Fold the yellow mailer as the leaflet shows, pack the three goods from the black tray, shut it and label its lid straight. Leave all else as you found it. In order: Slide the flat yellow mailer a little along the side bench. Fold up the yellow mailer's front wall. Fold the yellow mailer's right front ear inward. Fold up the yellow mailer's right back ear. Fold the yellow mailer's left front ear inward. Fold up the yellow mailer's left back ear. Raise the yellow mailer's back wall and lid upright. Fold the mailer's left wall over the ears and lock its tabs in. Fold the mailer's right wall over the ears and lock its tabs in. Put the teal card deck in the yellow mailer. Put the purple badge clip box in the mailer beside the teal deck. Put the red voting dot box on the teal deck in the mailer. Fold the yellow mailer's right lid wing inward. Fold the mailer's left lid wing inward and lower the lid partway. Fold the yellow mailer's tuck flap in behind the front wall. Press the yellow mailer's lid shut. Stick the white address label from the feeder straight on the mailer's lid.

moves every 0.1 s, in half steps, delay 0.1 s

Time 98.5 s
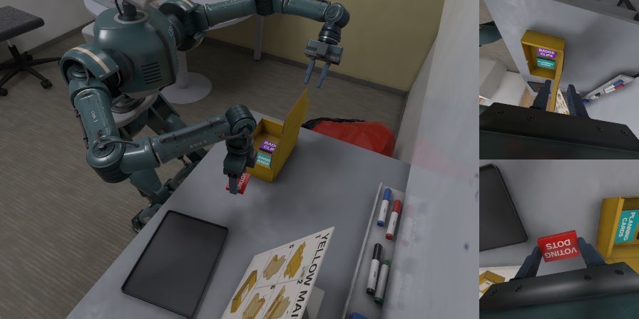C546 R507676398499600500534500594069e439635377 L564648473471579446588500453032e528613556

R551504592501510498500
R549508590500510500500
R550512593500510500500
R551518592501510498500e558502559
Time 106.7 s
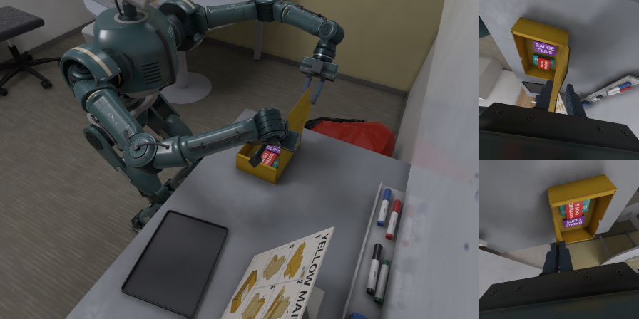C546 R536662417528579554411500546004e449642385 L563653464473579444590500456026e529616550

L531474516e500484480
L511490506
hold
hold
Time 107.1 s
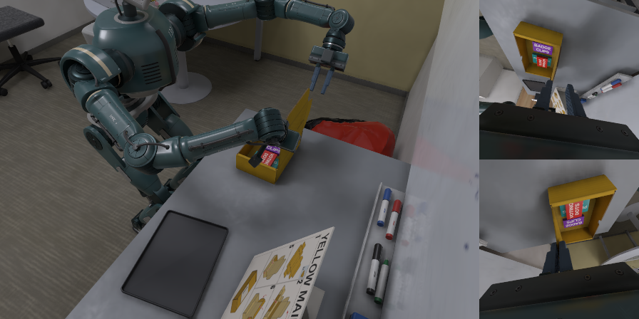C546 R536662417528579554411500546004e449642385 L567649466472579445589500455026e529614548

hold
L524518495500504500500
L542536492500506500500
L531560496
L510572507500500500524
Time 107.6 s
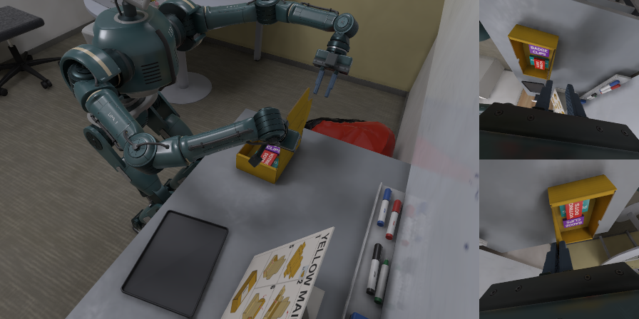C546 R536662417528579554411500546004e449642385 L572655465471579445588500453026e530619541

L482552514
L459518514e499496560
L453502502501500498500
L457502487
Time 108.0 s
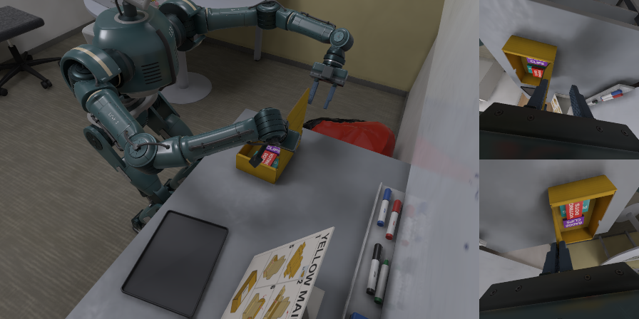C546 R536662417527579555410500544004e449642385 L567664467471579445588500453050e530620550

L462502474
L464500465
L466500459
L470498457499500502460
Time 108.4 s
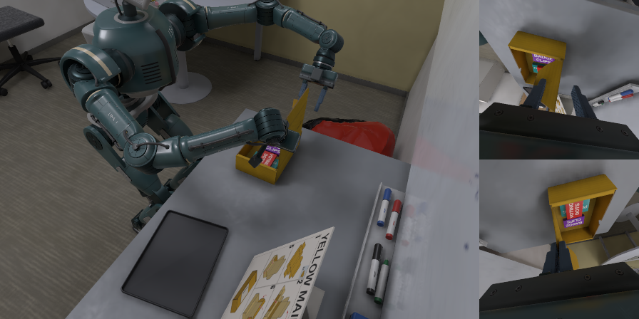C546 R536662417528579554411500546004e449642385 L559664462471579446588500453050e530620550

L483496469499500502460
L496496482500500500460
L506498489500498500463
L507498490
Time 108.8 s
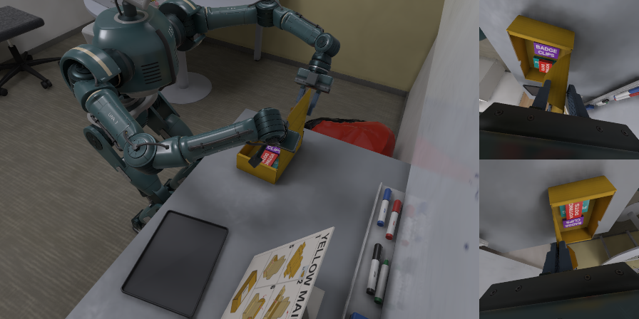C546 R536662417528579554411500546004e449642385 L557663456471579446588500453024e530620547

hold
R500500503500500497500 L498500499498500499500e500492500
R492502507493500487500 L491502506493500487500
R481504511488502476500 L483502509487498475500
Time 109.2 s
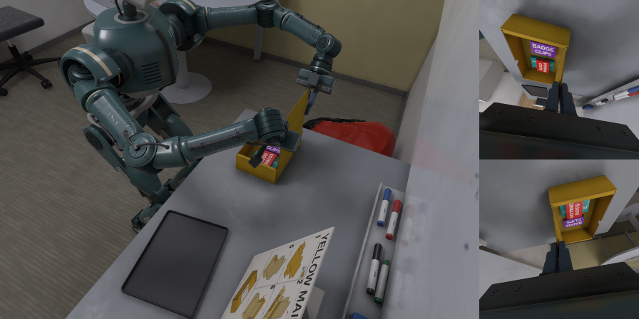C546 R536662417529579554411502545004e447643384 L557664456472579445588498452004e530619549

R476504515486502469500 L479504511483498469500
R476506515486500469500e444516467 L479506511482498471500
R479510514486500469500e443518472 L481510511483498472500
R477512513486500469500 L481510511483496472500
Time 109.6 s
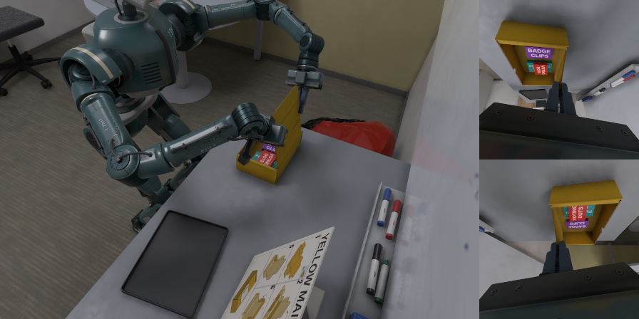C546 R531663420547576544414528543004e435647377 L552665458490576436584472454004e527618563

R477514513486500469500 L481512511482496471500
R480516513486500472500 L484514511483498472500
R481518511486500472500 L484518511483498472500e485494539
R481518511485500471500 L486520512483496472500e487496530
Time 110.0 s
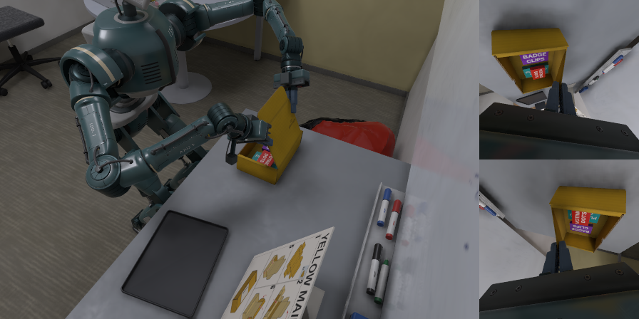C546 R527666422565568535424552539004e424652373 L548667461507567426574447459004e524618573

R483520509486500472500 L487520510485496473500
R483522509486500472500 L487522510485498473500e491530528
R484524508486500472500 L487524507482498474500e491560531
R487522507488498473500 L490522507483498477500
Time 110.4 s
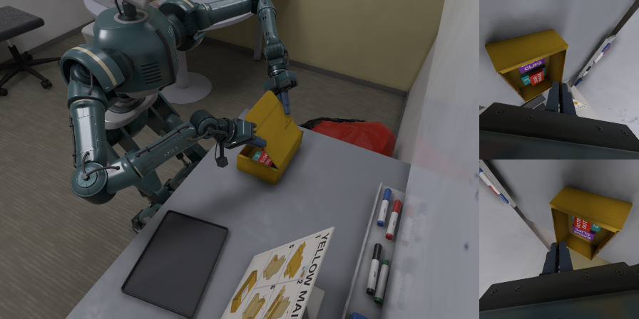C546 R523670424579555527439573531004e415658373 L543671463522554419559427467004e522625580

R492514504492498484500 L496514505490498487500
hold
L503504500
hold
